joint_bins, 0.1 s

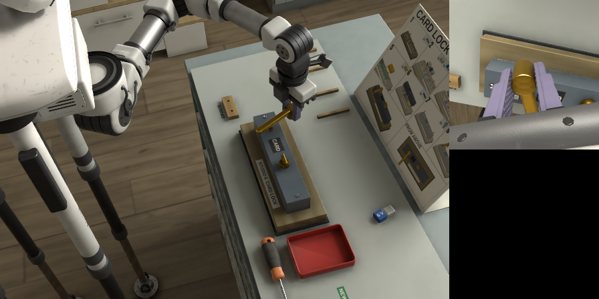R joints -57 97 83 118 82 96 95, 664 -2 992, -1 6 -100, 41 -91 -6, 25. Torso joints 667. Base. Camera 374 -911 2013, 8 64 -77, 97 -24 -10

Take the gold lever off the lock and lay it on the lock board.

139 129 134 110 131 127 100 39 128 128 128 128
